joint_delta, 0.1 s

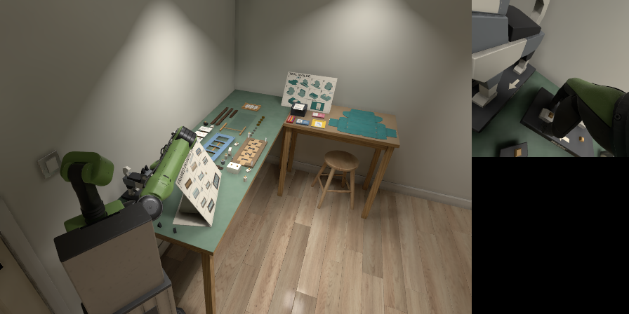R joints -45 129 91 20 104, 532 -396 36, -2 -4 -100, 86 52 -4, 20, tips 16 24 124, 15 74 125, 7 43 70, -10 41 61. Torso joints 553. Base. Camera -736 47 1072, 65 -51 -57, -61 -79 2

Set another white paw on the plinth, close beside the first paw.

R506496498508495499t500500500i500497500m500500504r500499503 B500500500
